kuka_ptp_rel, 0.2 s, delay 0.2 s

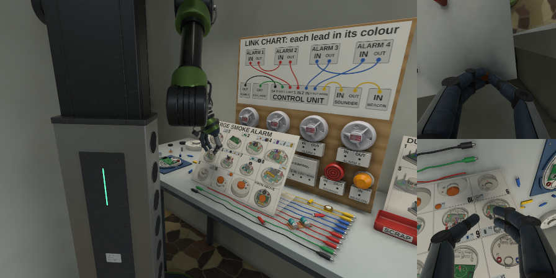R joints -2 -47 142 -31 -106 -44, 201 -281 164, 32 -6 -95, 67 72 18, 23, tips 0 -21 145, 12 20 146, -12 20 146. L joints -3 21 58 -32 -101 -57, 547 251 18, 1 -2 -100, -50 87 -3, 3, tips 0 11 146, 12 -9 147, -12 -8 147. Torso joints 738. Base. Camera -735 -308 474, 96 4 -27, 5 -100 1

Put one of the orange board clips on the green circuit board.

R: PTP_REL {A1 0.03, A2 -0.08, A3 0.02, A4 0.01, A5 0.08, A6 0.02}
R: GRIP(23.9)
L: PTP_REL {A1 0.03, A2 -0.51, A3 1.94, A4 -0.16, A5 -1.18, A6 -0.78}
L: GRIP(0.0)
